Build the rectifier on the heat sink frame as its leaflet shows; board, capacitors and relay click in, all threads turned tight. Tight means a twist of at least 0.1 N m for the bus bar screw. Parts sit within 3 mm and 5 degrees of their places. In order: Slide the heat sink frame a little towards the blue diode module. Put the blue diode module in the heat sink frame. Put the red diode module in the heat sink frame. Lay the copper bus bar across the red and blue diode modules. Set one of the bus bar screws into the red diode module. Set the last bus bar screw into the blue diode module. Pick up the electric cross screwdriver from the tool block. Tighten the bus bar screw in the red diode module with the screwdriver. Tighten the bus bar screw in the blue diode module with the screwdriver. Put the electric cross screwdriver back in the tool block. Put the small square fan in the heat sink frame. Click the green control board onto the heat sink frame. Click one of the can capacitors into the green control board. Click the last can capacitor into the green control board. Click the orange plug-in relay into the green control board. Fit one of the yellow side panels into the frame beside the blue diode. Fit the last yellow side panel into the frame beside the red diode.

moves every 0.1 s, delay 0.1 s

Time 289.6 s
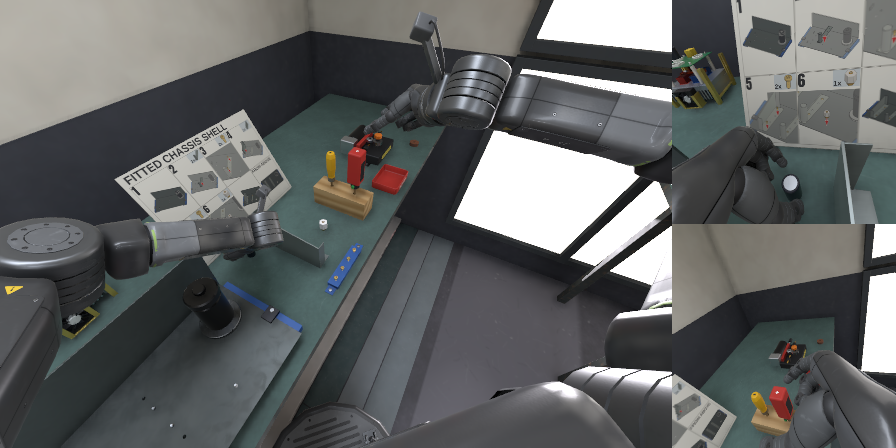C548 R521564381433564538549500587047t515504625i515589625m506544574r490540566l479539560e609544307 L436648366501591542600500499027t515482625i515424626m507457574r490459566l478461559e412570296 E484547

L499508502
hold
L499502501
hold
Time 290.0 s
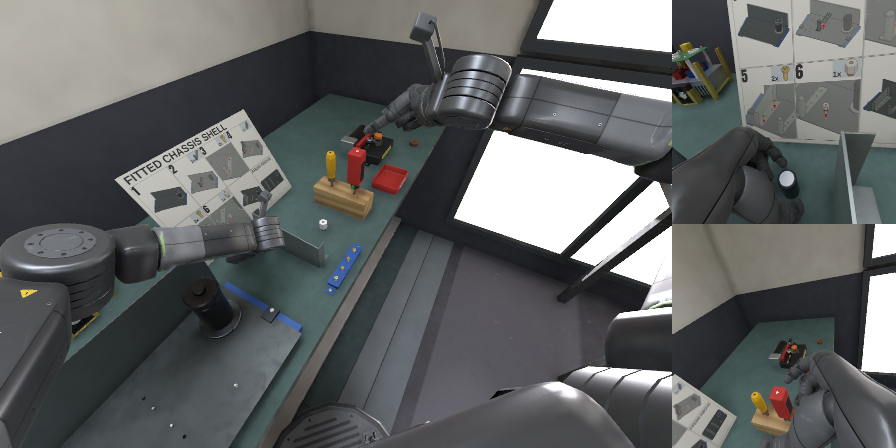C547 R521564381433564538549500587047t515504625i515589625m506544574r490540566l479539560e609544307 L436651367501591542600500498027t515482625i515424626m507457574r490459566l478461559e413573296 E484547

Lt500496500i500504500
Lt500494500i500506500
Lt500494500i500506500
Lt500494500i500507500
Lt500495500i500507500
Lt500494499i500507499
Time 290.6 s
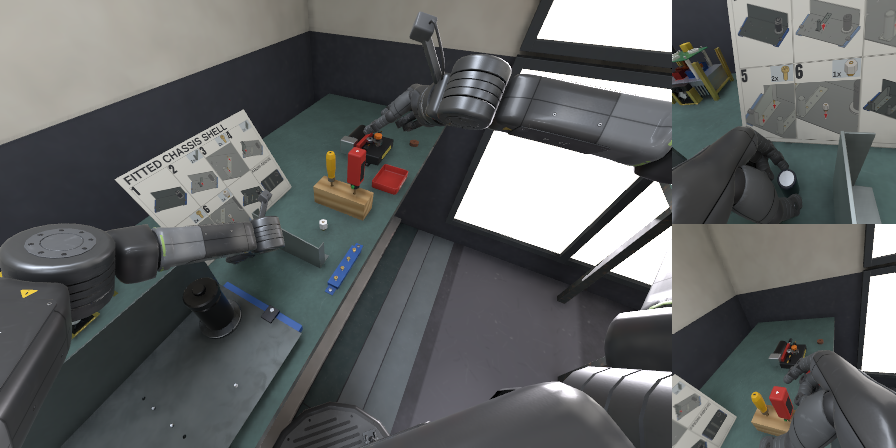C547 R521564381433564538549500587047t515504625i515589625m506544574r490540566l479539560e609544307 L436651366501591542600500498017t516476625i515431626m507457574r490459566l478461559e413573296 E484547

Lt499494499i500507499
Lt500499499i500502499
Lt500492498i501509498m500500499r500500499
Lt502484496i503516495m500500497r500500497l501499498
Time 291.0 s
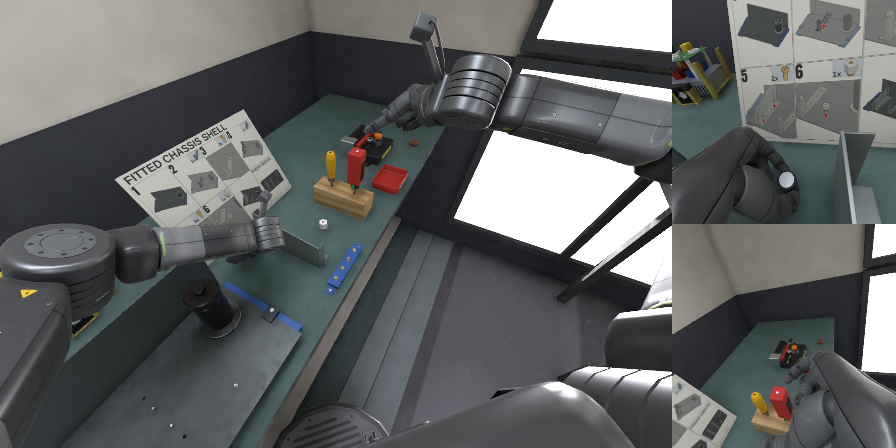C547 R521564381433564538549500587047t515504625i515589625m506544574r490540566l479539560e609544307 L436651366501591542600500498011t515473625i515436626m507457574r490459566l478461559e413573296 E484547

L499500501t502479494i503520493
L499487501m500500497r500500497l501499497
L499472501i503520493m500500497r499500497
L498462501m500500497l500500498
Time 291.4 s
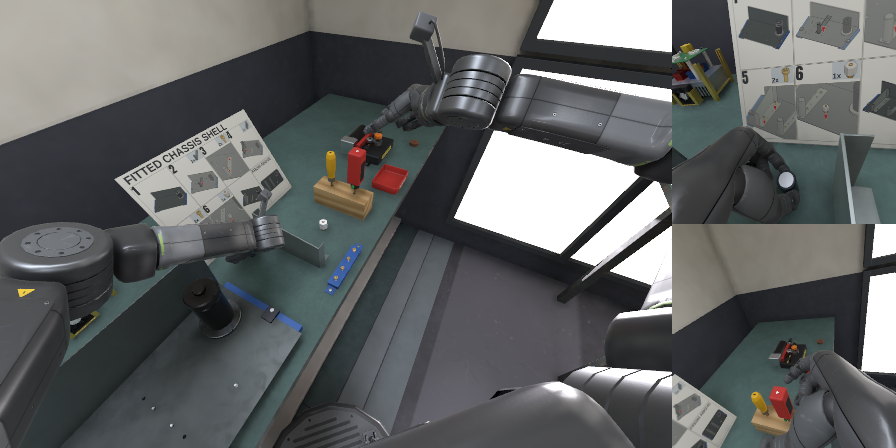C548 R521564381433564538549500587047t515504625i515589625m506544574r490540566l479539560e609544307 L436649366501591542600499498009t515471624i515437625m507456571r491459563l479460557e413571296 E484547

L499459501m500500497r500500497l500500498
L499458502
L499459501t502479493m500500497r500499497l500499498
L498459501
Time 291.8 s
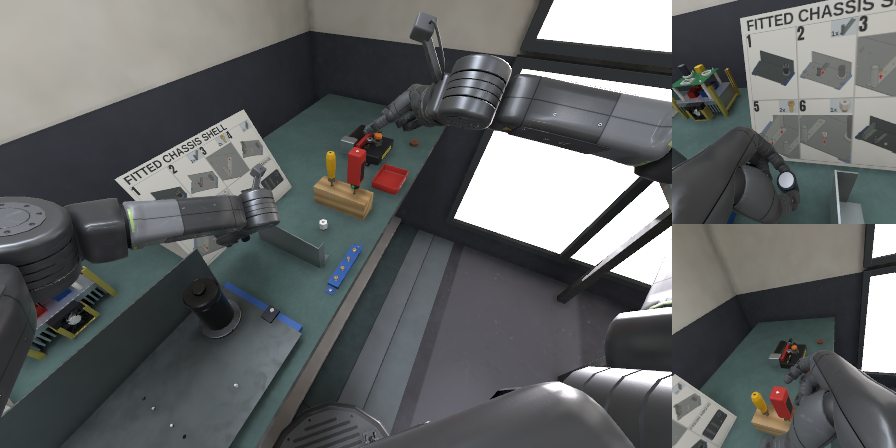C547 R521564381433564538549500587047t515504625i515589625m506544574r490540566l479539560e609544307 L436631367501590543600499498009t515472624i515438625m507456568r490459560l479460554e408560296 E484547

L496458500m500500497r500499497l500499498
L489460498500499500500
L479464495500498500500t502480494m500499498r500499498l500499498
L467474491500497500500
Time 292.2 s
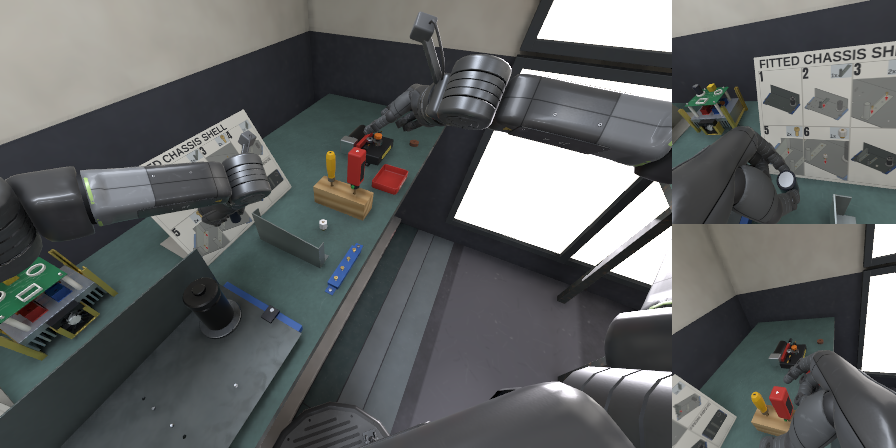C547 R521564381433564538549500587047t515504625i515589625m506544574r490540566l479539560e609544307 L434612366501590543600500499009t515471624i515437625m507456565r490458557l478459552e404549294 E484547

L457486488500496500500
L451497486499495500500
L450504486499495500500
L450507485500495500500e474497477
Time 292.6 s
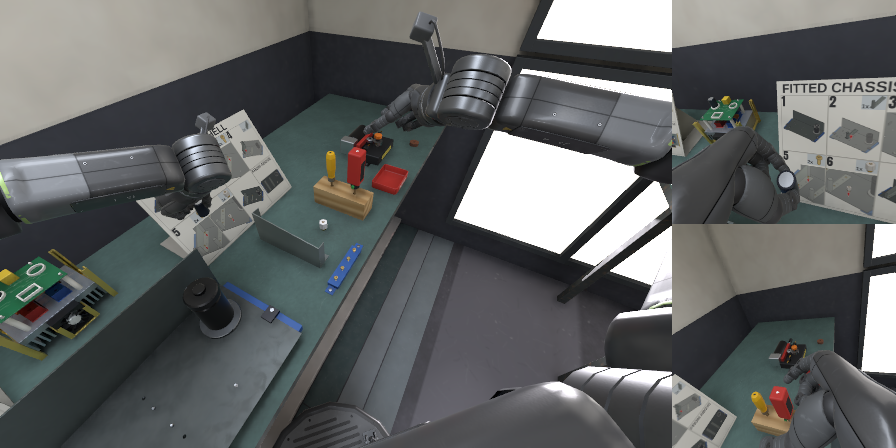C547 R521564381433564538549500587047t515504625i515589625m506544574r490540566l479539560e609544307 L418604361498591542600500505010t515471624i515437625m507455564r490458556l478458551e392544285 E484547

L450506485500495500500e475496475
L449506485500495500500e477498475
L449507485500495500500e478500474
L449506485500495500500
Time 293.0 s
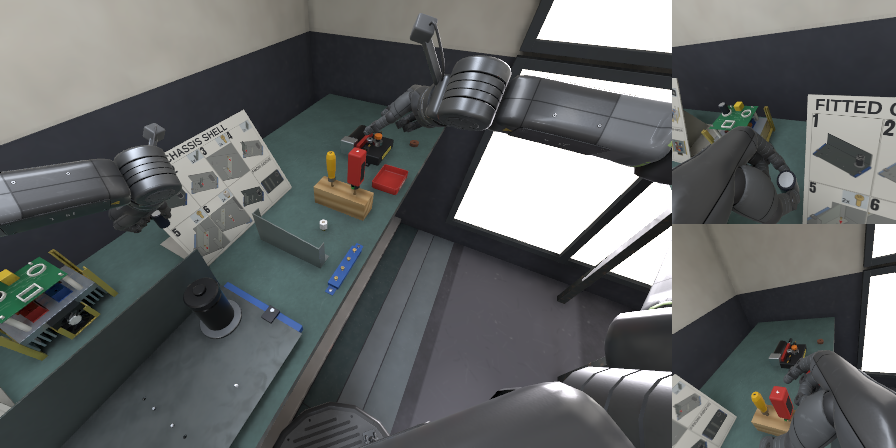C547 R522564381433564538549500587047t515504625i515589625m506544574r490540566l479539560e609544307 L396606353495591542599500512010t515471624i515437625m507455564r490458556l478458551e381545274 E484547

L449506485500495500500
L449506485500495500500
L450506484499495500500
L450507485500495500500
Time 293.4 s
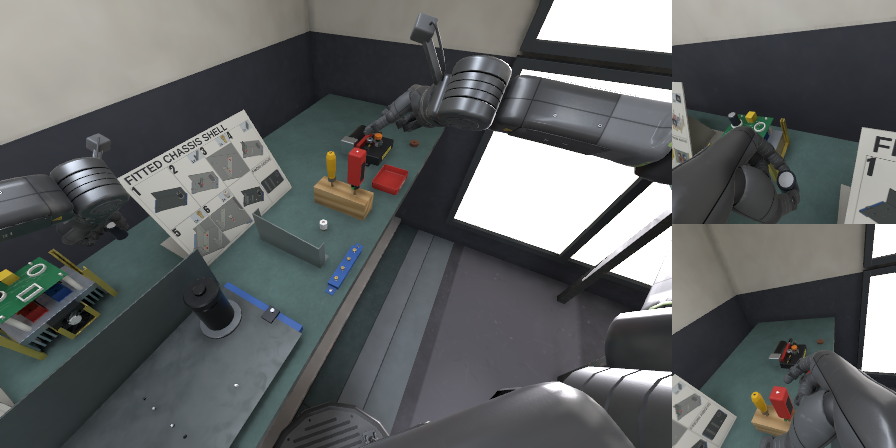C547 R522564381433564538549500587047t515504625i515589625m506544574r490540566l479539560e610544307 L374608346492590542598500519010t515471624i515437625m507455564r490458556l478458551e372546262 E484547

L449507485500494500500
L449506485500494500500
L450506486500495500500
L450506485500495500500e493498481
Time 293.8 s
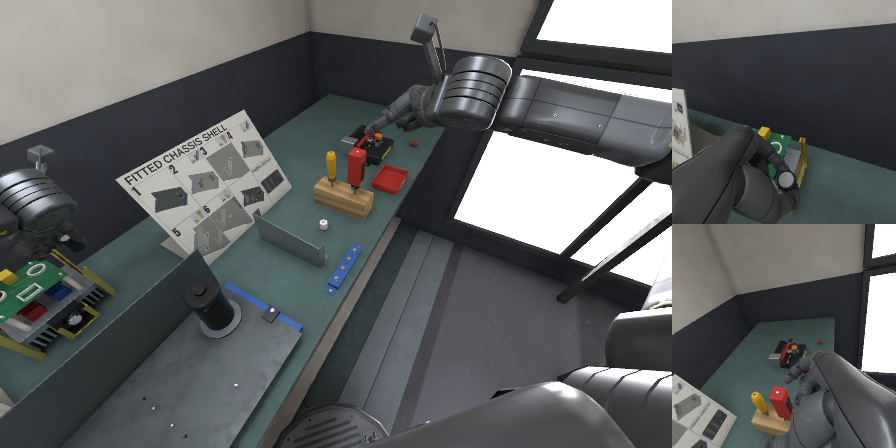C547 R522564381433564538549500587047t515504625i515589625m506544574r490540566l479539560e610544307 L353610339489591541596499527010t515471624i515438625m507455564r490458556l478458551e367548253 E484547

L452507485500495500500
L463512490
L478517494500498500500
L489513498
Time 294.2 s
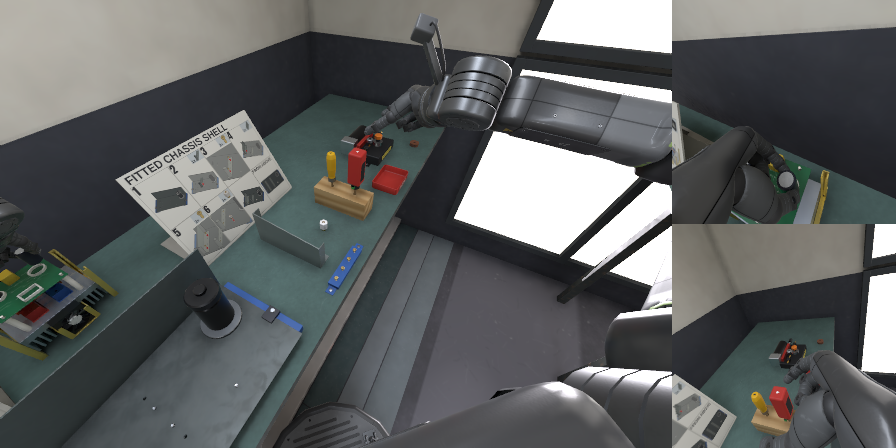C547 R522564381433564538549500587047t515504625i515589625m506544574r490540566l479539560e610544307 L334613333487591540594499533010t515471624i515438625m507455564r490458556l478458551e365550248 E484547

hold
hold
hold
L498503501499500500500
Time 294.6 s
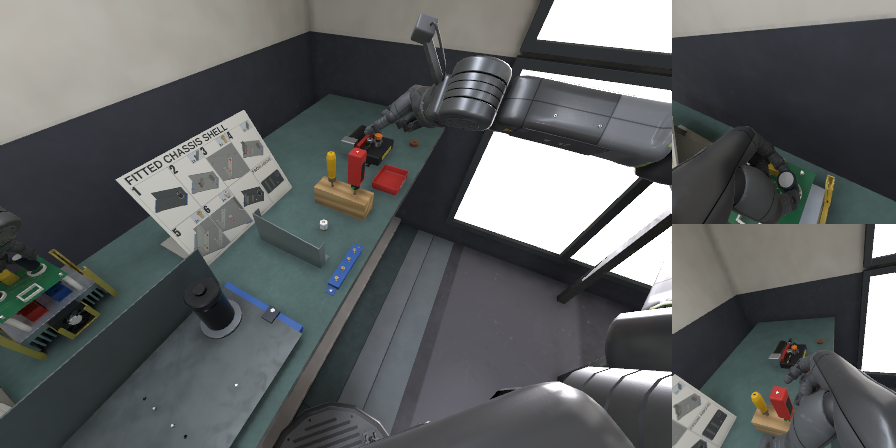C547 R522564381433564538549500587047t515504625i515589625m506544574r490540566l479539560e610544307 L331616332486591540594499534010t515471624i515438625m507455564r490458556l478458551e365551247 E484547

L498504501
L498505501499500501500
L498505501
L498505501499500500500
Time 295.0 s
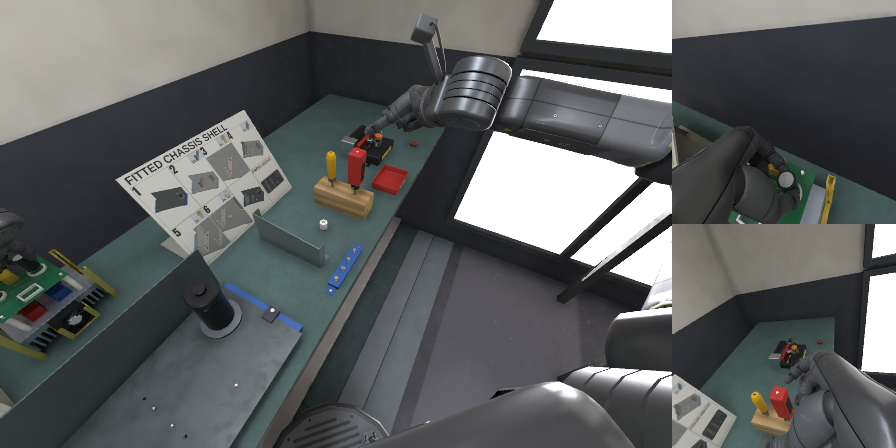C547 R522564381433564538549500587047t515504625i515589625m506544574r490540566l479539560e610544307 L331616332485591539594500534010t515471624i515438625m507455564r490458556l478458551e365551248 E484547

L498506501
L499506502
L499506502
L498506501
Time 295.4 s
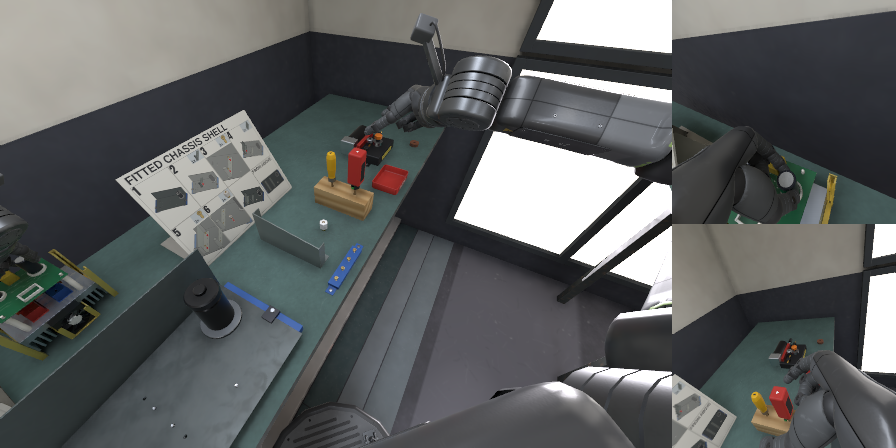C547 R522564381433564538549500587047t515504625i515589625m506544574r490540566l479539560e610544307 L331618332485591538594501534010t515471624i515438625m507455564r490458556l478458551e366552249 E484547

L498506501
hold
hold
Lt502485496i503515495m500500499
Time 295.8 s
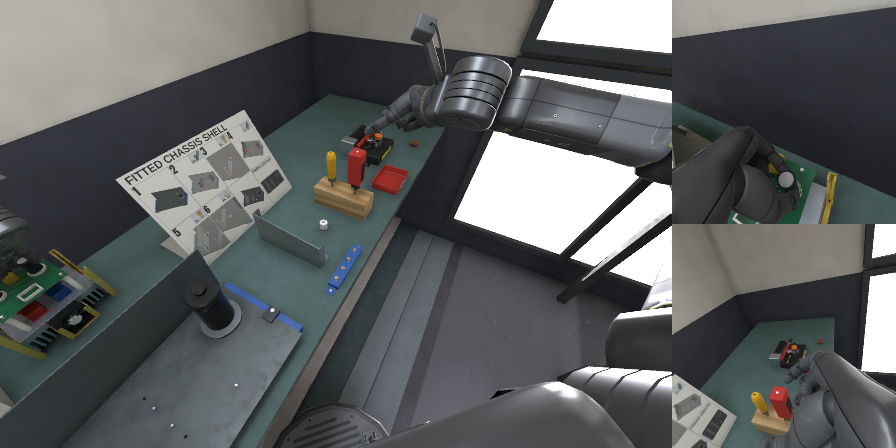C547 R522564381433564538549500587047t515504625i515589625m506544574r490540566l479539560e610544307 L331619332485591538594501534010t515471624i515437625m507455564r490458556l478458551e366552249 E484547

Lt501495499i501505499
Lt500501500i500499500m500500501
Li499499500m500500501
Lt500502500i500498500
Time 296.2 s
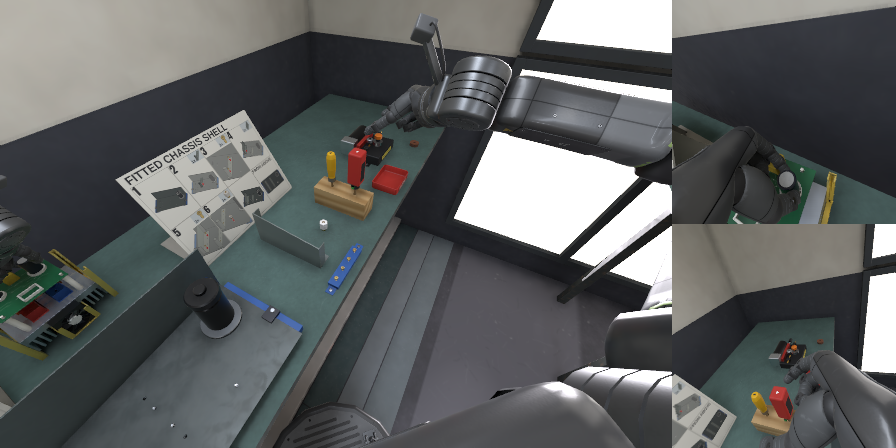C547 R522564381433564538549500587047t515504625i515589625m506544574r490540566l479539560e610544307 L331619332485591538594501534011t516472625i516436626m507455563r490458556l478458551e366552249 E484547

L498503501t500502500i500498500
Lt500505500i500495500m500500501r500501502l500501501
Lt500504500m500501505r500503503
Lt500501500m499500506r500501506l500501504
Lm499500506r500501504l501502506
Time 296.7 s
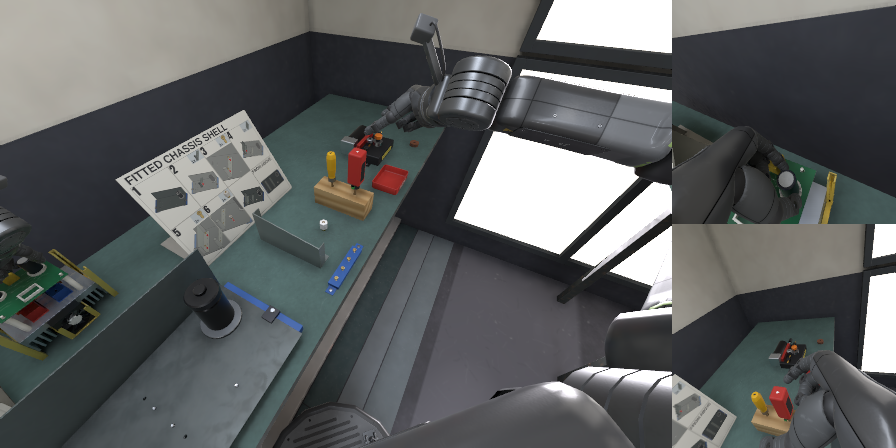C547 R522564381433564538549500587047t515504625i515589625m506544574r490540566l479539560e610544307 L331619332485591538594501534018t515477624i515431626m507456565r490459557l478459552e366552249 E484547

L499501501m499500505
L499495501m500501504r500499504l500500503
L498489502m500500502l500500502
L498488502m500500502r500499503
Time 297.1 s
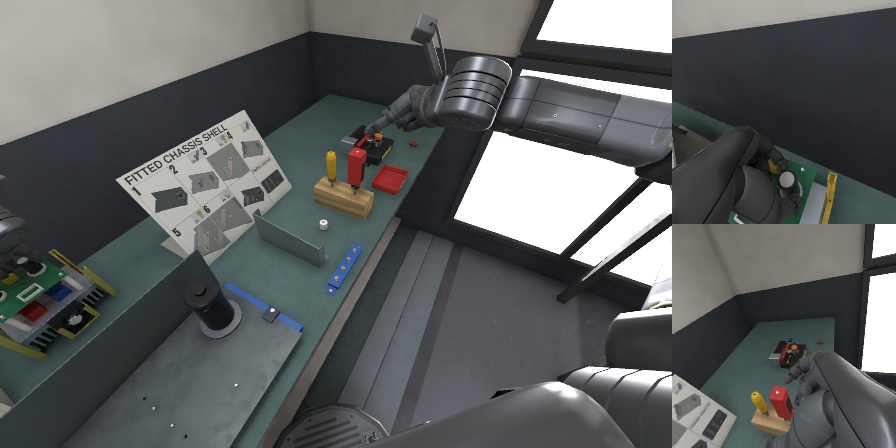C547 R522564381433564538549500587047t515504625i515589625m506544574r490540566l479539560e610544307 L331618332485591538594501534018t516476624i515430626m506456573r490460562l478460557e366552249 E484547

L500490501r500500502
L505495503r500501501l501500501
L509500505
L511502505
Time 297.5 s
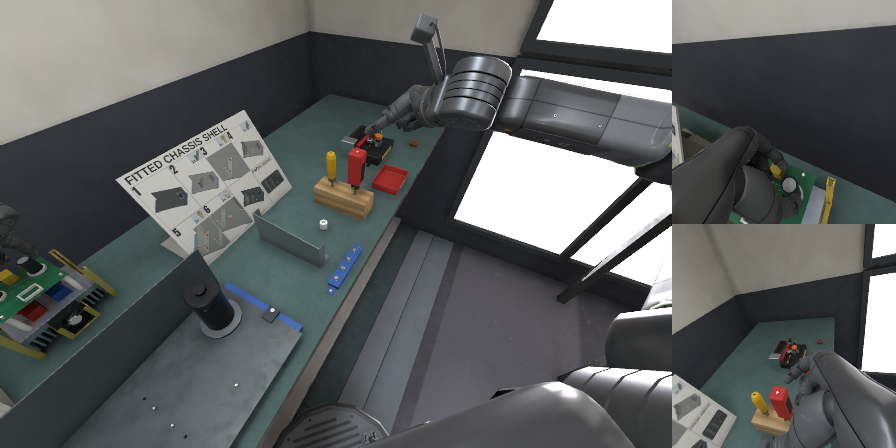C547 R522564381433564538549500587047t515504625i515589625m506544574r490540566l479539560e610544307 L332613332485591538594501534018t516476624i515430626m506457574r490459566l478460559e365550248 E484547

L509503505
L505504504
L500507502
L498510501
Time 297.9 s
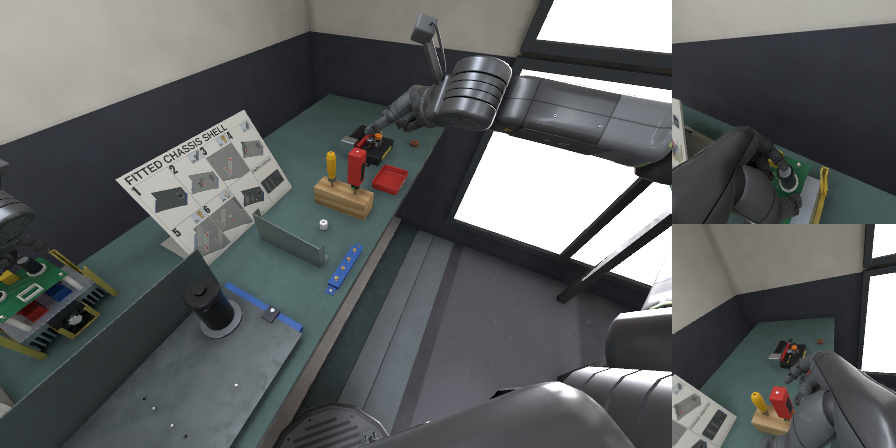C547 R522564381433564538549500587047t515504625i515589625m506544574r490540566l479539560e610544307 L337613334485591538594501534018t516476624i515430626m506457574r490460566l479460559e366550250 E484547

L498512501
L499515501
L498518501i499500500
L498521501i499500500
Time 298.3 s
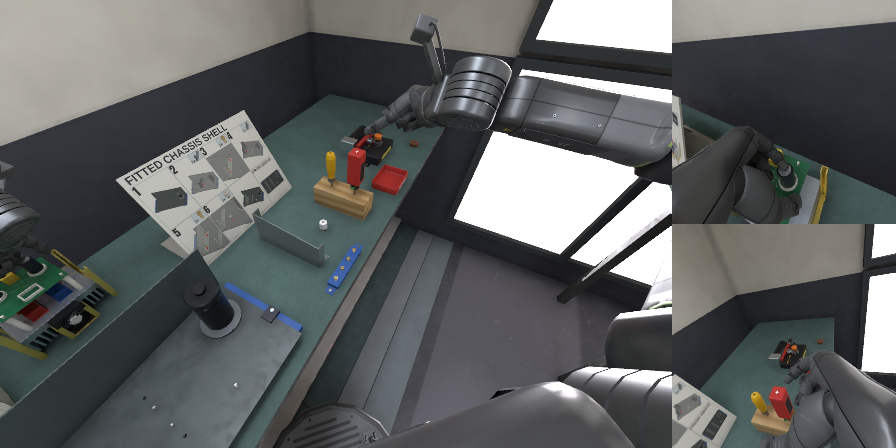C547 R522564381433564538549500587047t515504625i515589625m506544574r490540566l479539560e609544308 L336614334484591539594502535018t516476624i516430626m506457574r490460566l479460559e365551251 E484547

L498523501
L499524502i498499500
Li498498501
hold
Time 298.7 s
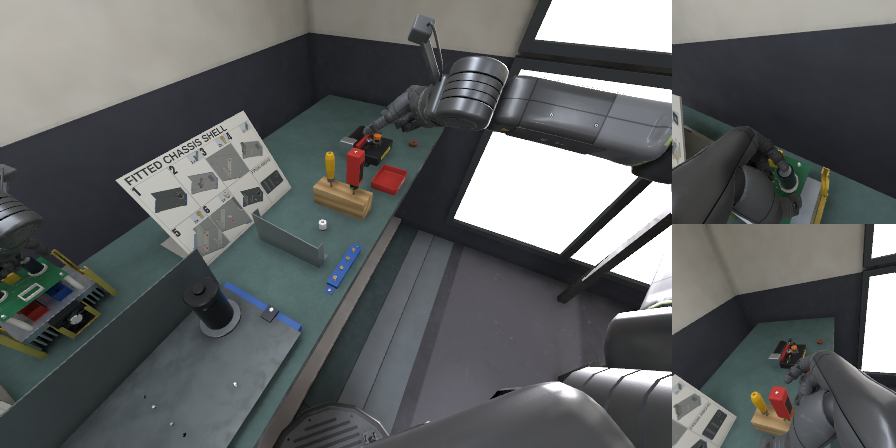C547 R521564382433563538549500587047t515504625i515589625m506544574r490540566l479539560e608544309 L335615335482590539594504535017t516476624i516432624m506456574r490460566l479460559e365552252 E484547

Li497498502
L500521501i497497502
L500511501
L500502501i497497502
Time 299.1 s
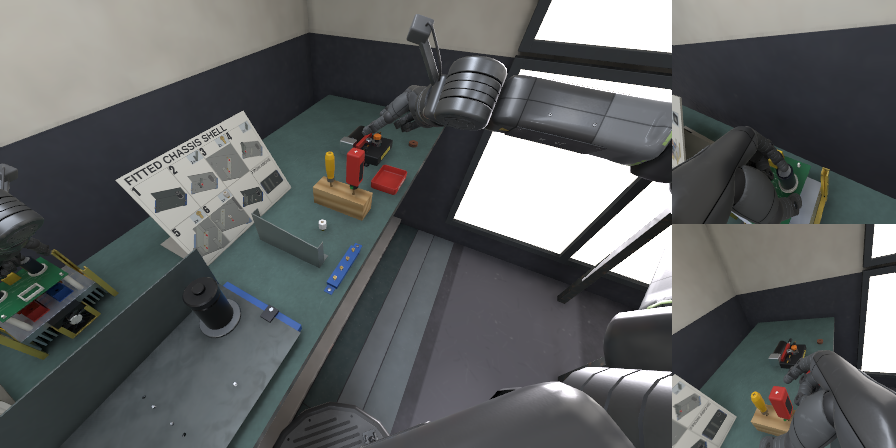C547 R521564382433564538549500587047t515504625i515589625m506544574r490540566l479539560e607544309 L335615335482590539594504535017t516476624i515431625m506456574r490460566l479460559e365551252 E484547

L499498501
L497497500
L489497496i499499500
L482499493501500499500i501502499
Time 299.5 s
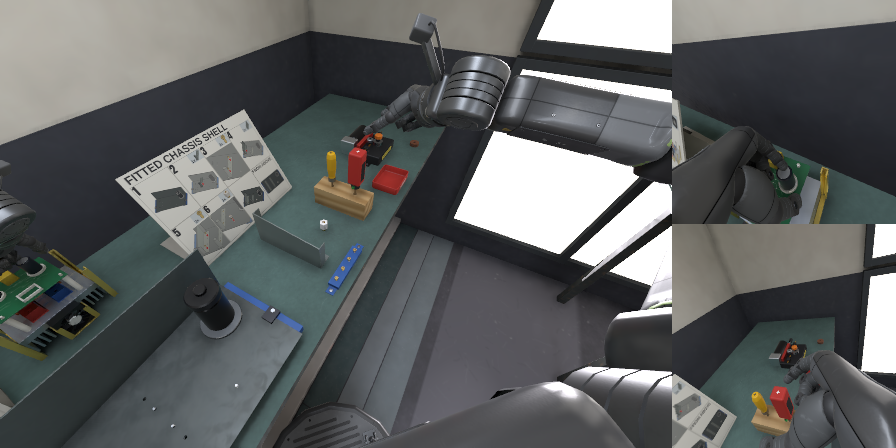C548 R522564381433564538549500587047t515504625i515589625m506544574r490540566l479539560e610544307 L336613333485591538594501534019t516476624i514428627m506457574r490460566l479460559e366550249 E484547

L486507496
L494515500
L497518502
L498517501e500499499
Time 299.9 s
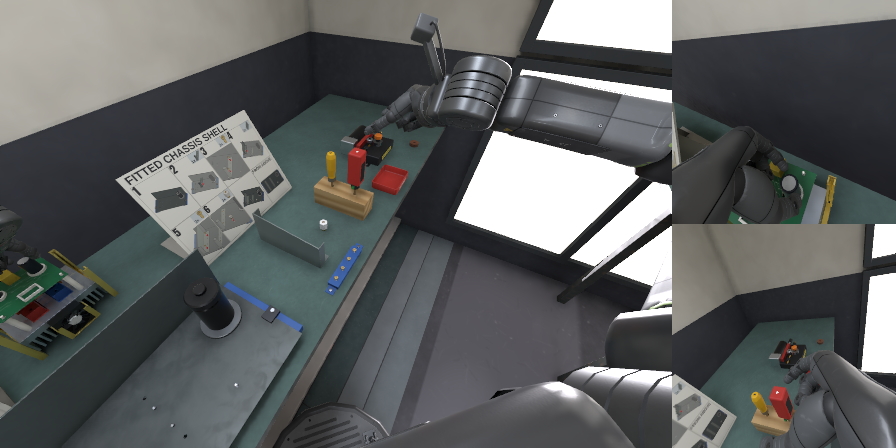C547 R522564381433564538549500587047t515504625i515589625m506544574r490540566l479539560e610544307 L331616332485591539594500534018t516476624i515430626m506456574r490460566l479460559e365551248 E484547

L499511501
hold
L499502501
hold
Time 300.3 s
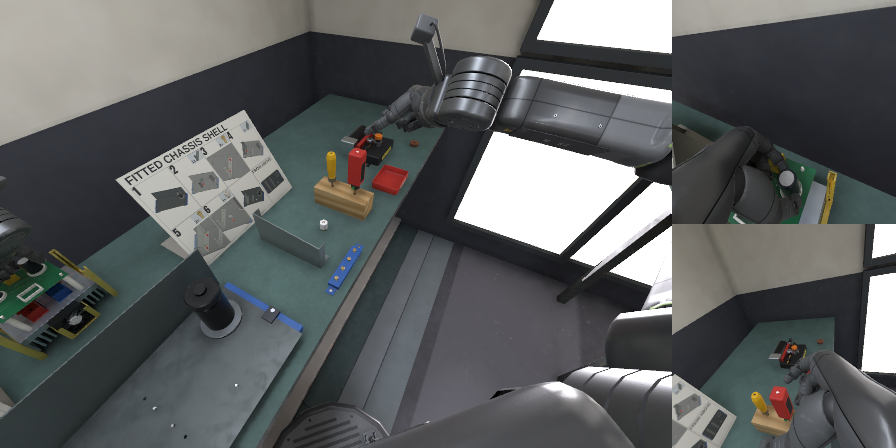C547 R522564381433564538549500587047t515504625i515589625m506544574r490540566l479539560e610544307 L331619332485591539594500534018t516476624i515430626m506456574r490460566l479460559e366552249 E484547

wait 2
L498503502
hold
L498503502
hold
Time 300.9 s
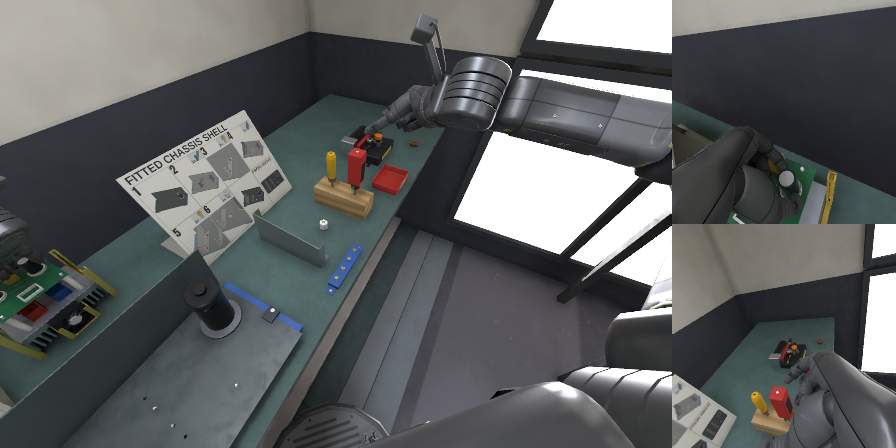C547 R522564381433564538549500587047t515504625i515589625m506544574r490540566l479539560e610544307 L331619332485591539594500534018t516476624i515430626m506456574r490460566l479460559e366552249 E484547

hold
Lt499497500i500504500
Lt499495500i500506500
Li500507500
Lt500495500i500507500
Lt500499500i500503499
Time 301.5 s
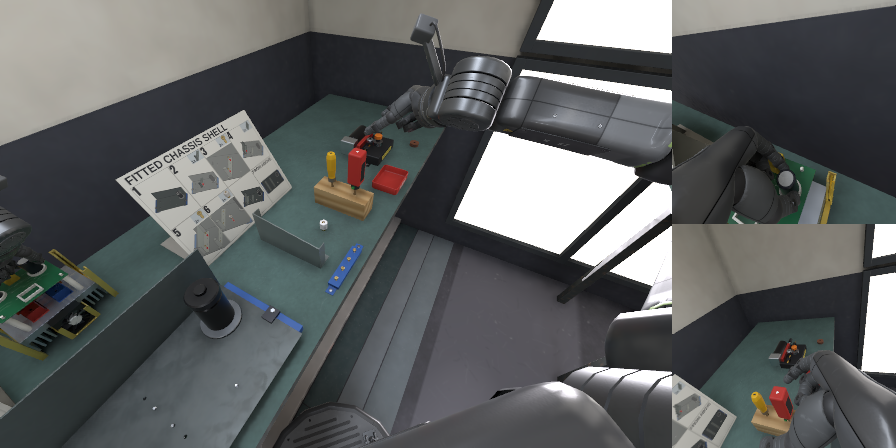C547 R522564381433564538549500587047t515504625i515589625m506544574r490540566l479539560e610544307 L331619332485591539594500534012t515472625i515435626m506456574r490460566l479460559e366552249 E484547

Lt501496499i501506498m500500498r500500499l500500499
Lm500500497r500500497l500500498
L498501501l500500497
L499500501m500500497r500500497
L499499501t500495499m500500497l500500498
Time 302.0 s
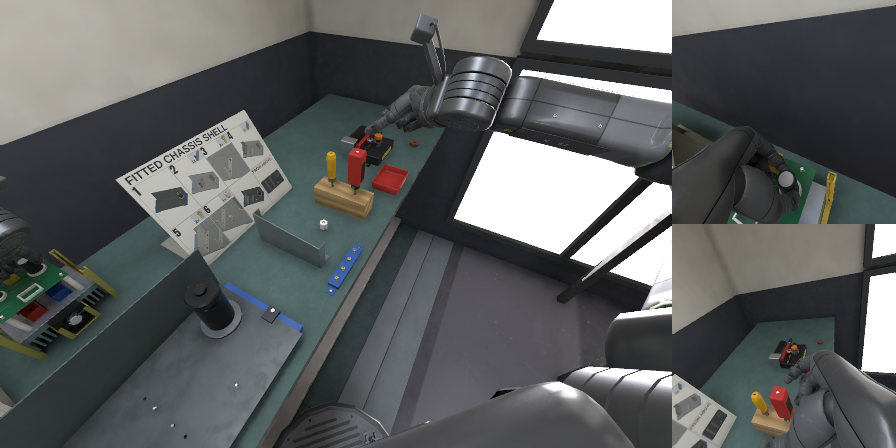C547 R522564381433564538549500587047t515504625i515589625m506544574r490540566l479539560e610544307 L331619332485591539594500534011t515472625i515436626m506456572r490460564l479460557e366552249 E484547

Lm500500497r499499498
L499499501
hold
hold
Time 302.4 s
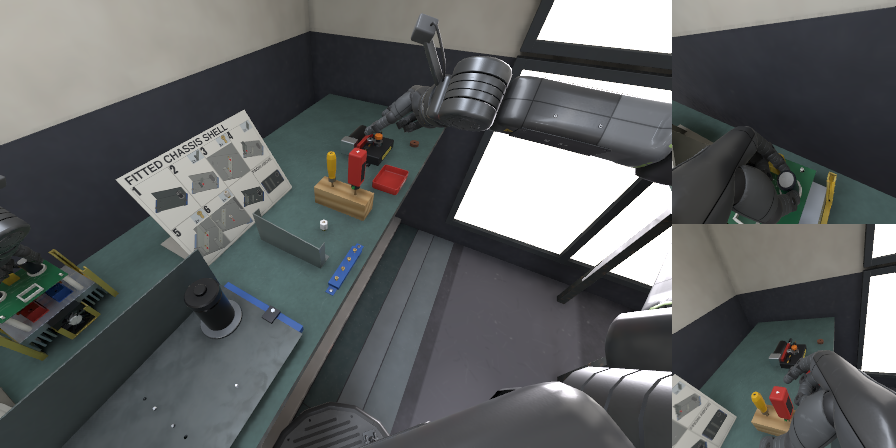C548 R522564381433564538549500587047t515504625i515589625m506544574r490540566l479539560e610544307 L331619332485591539594500534011t515472625i515436626m506456569r490459561l479460556e366552248 E484547

hold
L499502501t500498499i500503499
Lt500501500i500501500
Li500499500
L498501501t500502500i500498500
L498501501t500502500i500498500
Lt500503500i500497500
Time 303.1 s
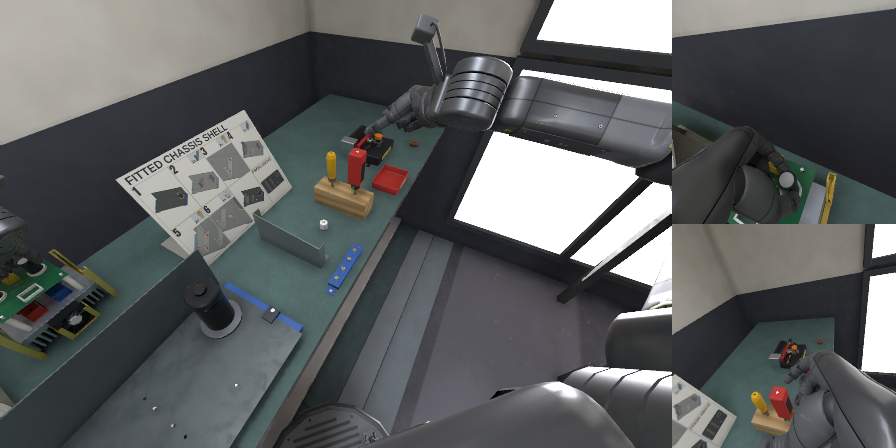C547 R522564381433564538549500587047t515504625i515589625m506544574r490540566l479539560e610544307 L331618332485591539594500534013t514473624i515434626m506456568r490459561l478460555e366552249 E484547

Lt500505500i500494500m500500502r500500502l500500502
L499501501m500501503
L501489501501501500500t501502500m500501504r500500502l501501502
L506476503502503500500m500500502r500500502l500500502
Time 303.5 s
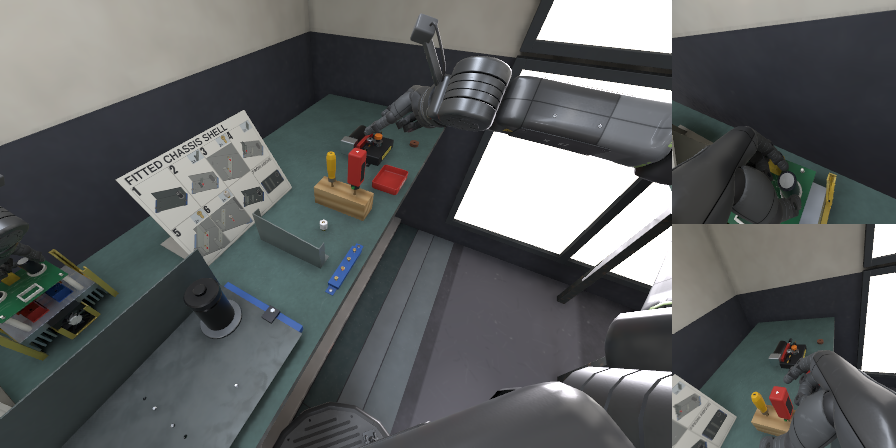C547 R522564381433564538549500587047t515504625i515589625m506544574r490540566l479539560e610544307 L331618332485591539594500534020t514478624i515429626m506457570r490459563l478460557e366552248 E484547

L519472504504508499500m500500502r500500502
L531473507506512499500m500499502r500500502l500500502
L537474508507514499500
L538474509508515499500
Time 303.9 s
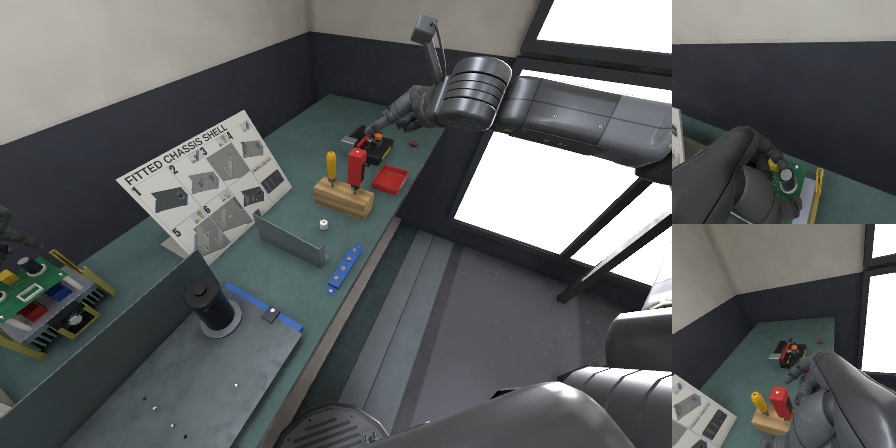C547 R522564381433564538549500587047t515504625i515589625m506544574r490540566l479539560e610544307 L340606334490588546597498524021t515478624i515427626m506457573r490459565l478461559e364548242 E484547

L538475509508515499500
L537475508507514499500
L537475509507514499500e499493489
L537475509508515499500e500492491
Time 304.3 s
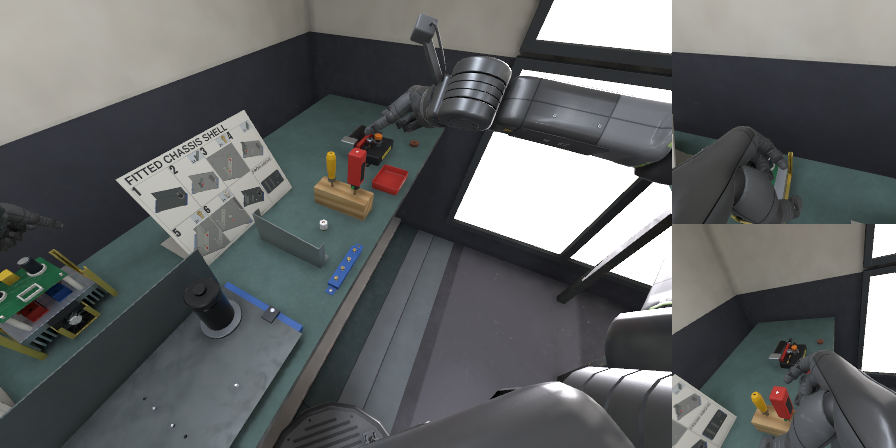C547 R522564381433564538549500587047t515504625i515589625m506544574r490540566l479539560e610544307 L358593337502583556600496502021t515478624i515427626m506456574r490459566l478461560e362547236 E484547

L537475509508515499500
L537475509508515498500
L537475509508514498500
L537475509508514499500
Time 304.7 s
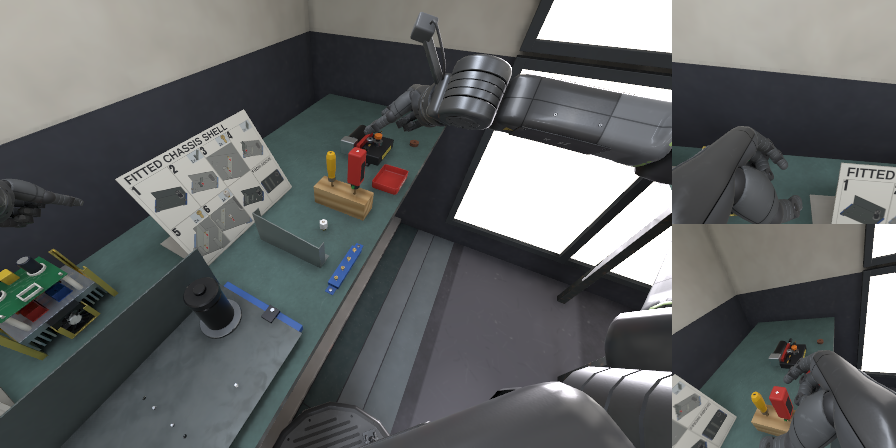C547 R522564381433564538549500587047t515504625i515589625m506544574r490540566l479539560e610544307 L375581341517575564598496479021t515478624i515427626m506456574r490459566l478461560e362544233 E484547

L537475509507515499500
L536476509507515499500
L530480508507512499500
L521486506505509499500e502491502
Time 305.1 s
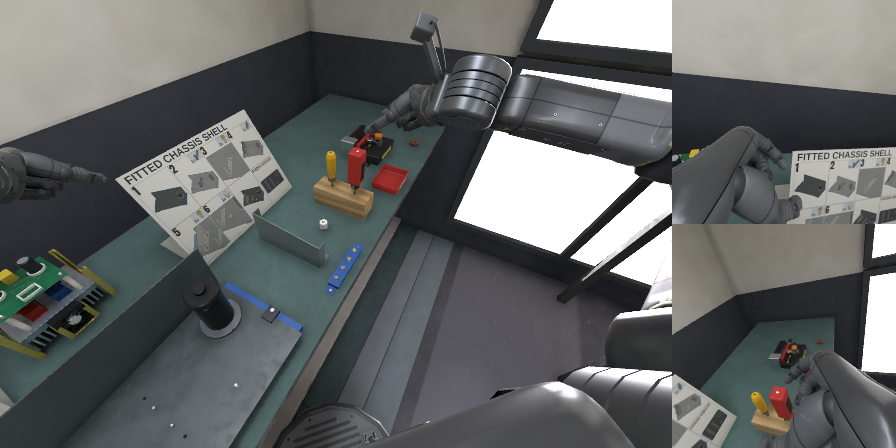C547 R522564381433564538549500587047t515504625i515589625m506544574r490540566l479539560e610544307 L393569345532568567591498458021t515478624i515427626m506456574r490459566l478461560e363542234 E484547

L510493504e501493501
hold
L498503501500500500500
hold
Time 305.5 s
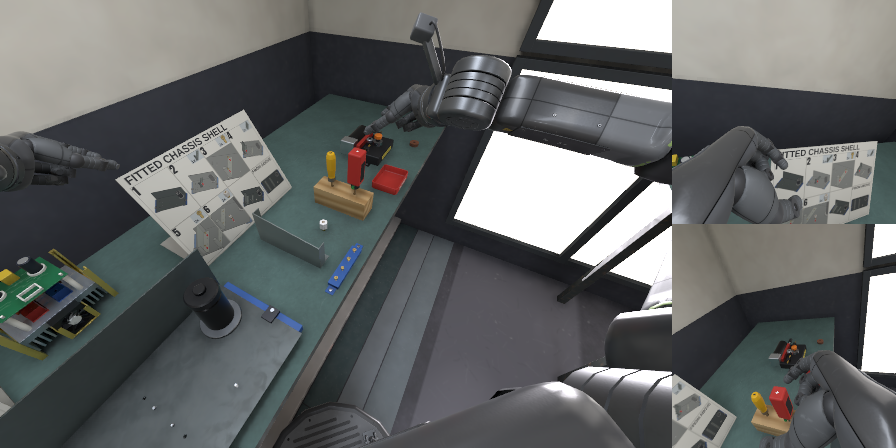C547 R522564381433564538549500587047t515504625i515589625m506544574r490540566l479539560e609544308 L399564346537564567587500451021t515478624i515427626m506456574r490459566l478461560e363541235 E484547

hold
B499501501
B495507510
B486517527
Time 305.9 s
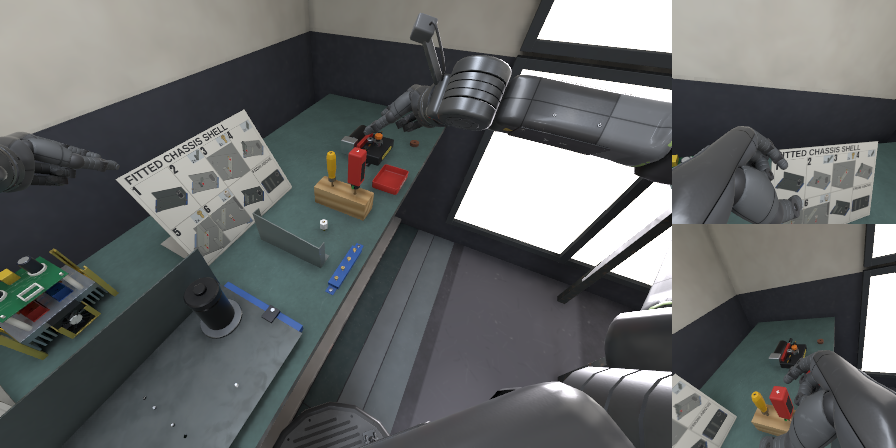C548 R522564381433564538549500587047t515504625i515589625m506544574r490540566l479539560e610544307 L399564346537564567587500451021t515478624i515427626m506456574r490459566l478461560e363541235 E484547

B476528545
B470535557
B469537560
B472534555
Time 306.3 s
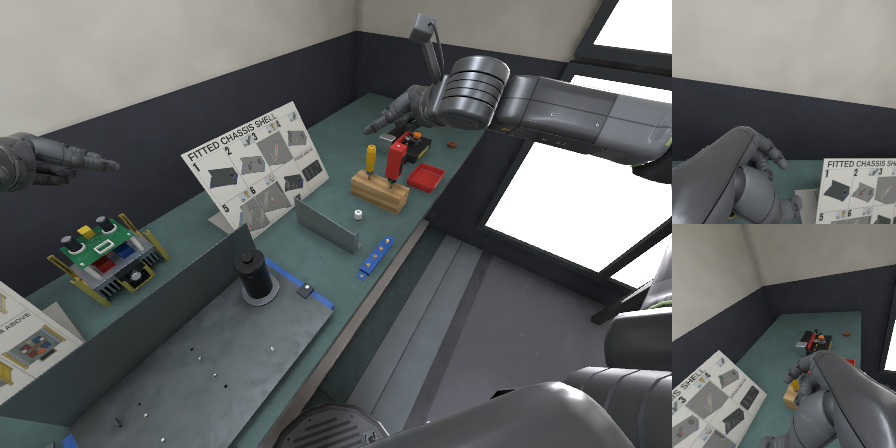C547 R521564382433564538549500587047t515504625i515589625m506544574r490540566l479539560e613544309 L399565347537564567587500452021t515478624i515427626m506456574r490459566l478461560e365541242 E484547

L502500501 B478526543
B486516528
B494506512
B495509513
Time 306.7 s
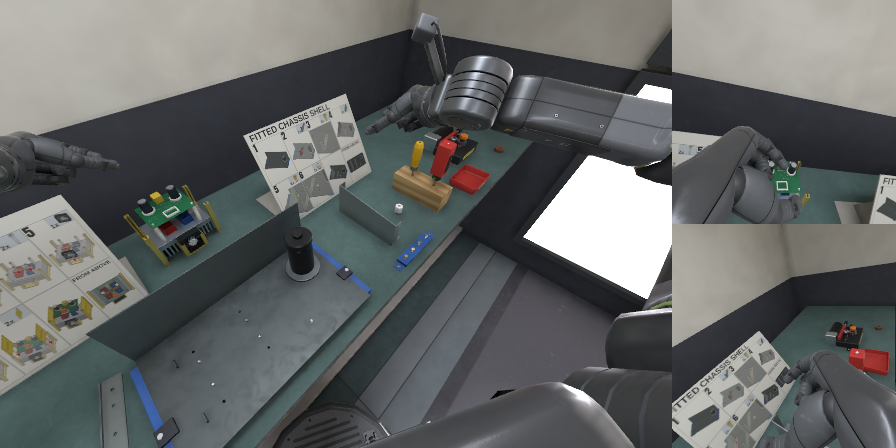C547 R523564381433564538549499587047t515504625i515589625m506544574r490540566l479539560e612544308 L400564346537564567587500451021t515478624i515427626m506456574r490459566l478461560e365541237 E484547

B490520528
B484533546
B480541557
B479544560
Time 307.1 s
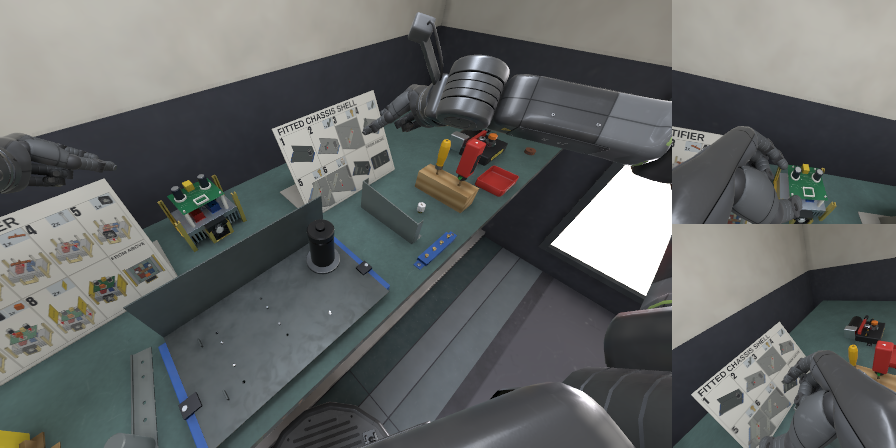C548 R520564380432564537549500587047t515504625i515589625m506544574r490540566l479539560e611544306 L398564345537565567588501452021t515478624i515427626m506456574r490459566l478461560e363541237 E484547

B480540555
B485530542
B491517525
B497507511
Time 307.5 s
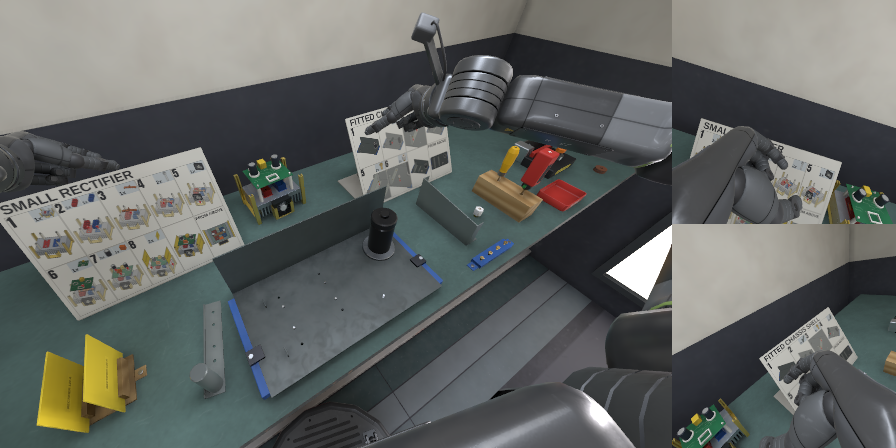C547 R523564381433564538549500587047t515504625i515589625m506544574r490540566l479539560e614544307 L400565346538564567587500451021t515478624i515427626m506456574r490459566l478461560e366541236 E484547

B498511514
B496524530
B493539548
B491547557
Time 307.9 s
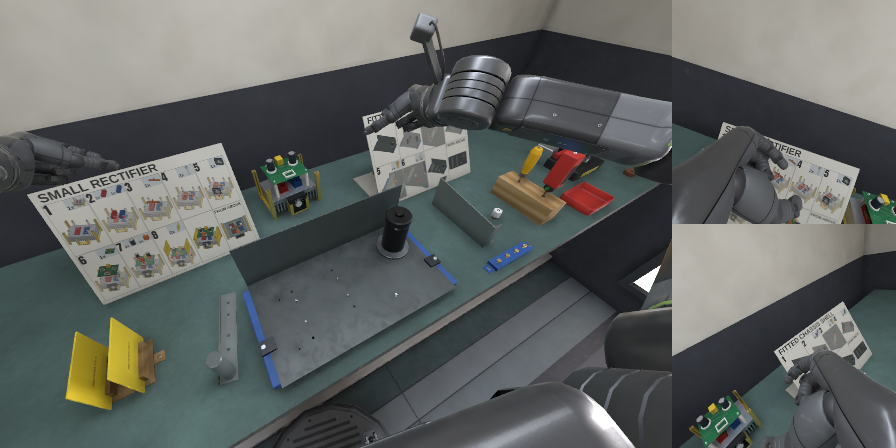C548 R520565381432563537549501587047t515504625i515589625m506544574r490540566l479539560e609544305 L398564346536565567587501451021t515478624i515427626m506456574r490459566l478461560e361541237 E484547

B490549557
B492544551
B494532538
B497516521
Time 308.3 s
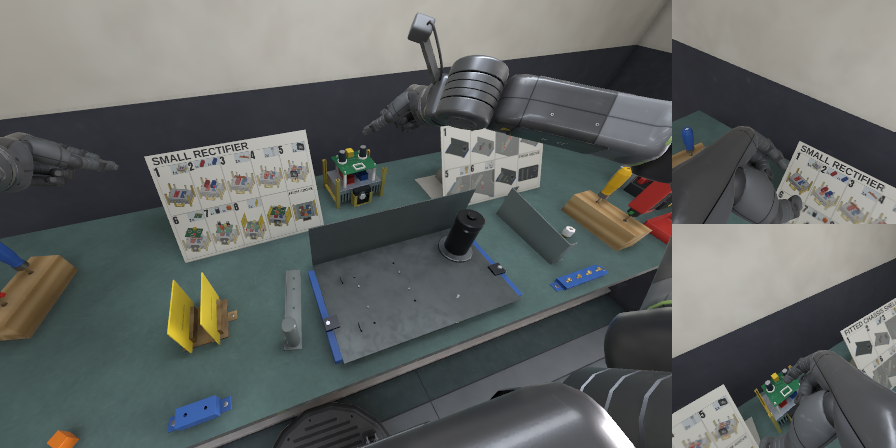C547 R522563382433564538549499587047t515504625i515589625m506544574r490540566l479539560e614544309 L399565347538564567587500451021t515478624i515427626m506456574r490459566l478461560e367541239 E484547

B500507510
B503513517
B505527534
B505540552
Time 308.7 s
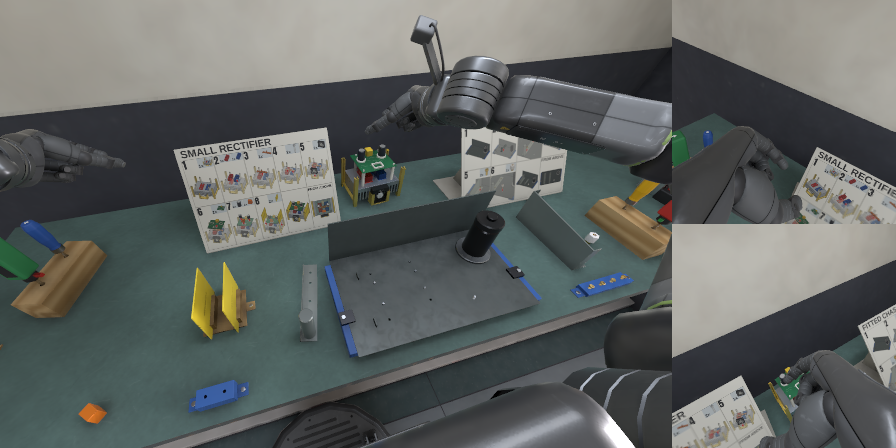C547 R522565384432563538549500587047t515504625i515589625m506544574r490540566l479539560e611544309 L400564349537565567587501451021t515478624i515427626m506456574r490459566l478461560e364540241 E484547

B504548562
B503548561
B502542552
B500531539
